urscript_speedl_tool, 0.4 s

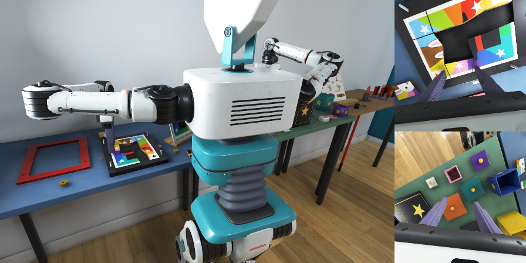R 377 295 1171, 0 100 0, -99 0 10, 74. L -372 467 846, 0 100 0, 33 -1 -95, 81. Base. Camera 1323, 1 42 91, 100 -3 0

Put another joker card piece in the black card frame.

speedl(in_tool([0.000, 0.000, 0.000, 0.00, 0.00, 0.00]), a=5) # right
rq_move(107) # right
speedl(in_tool([-0.018, -0.077, -0.058, 0.01, 0.02, -0.75]), a=5) # left
rq_move(112) # left
set_base([0.000, 0.000, 0.000])
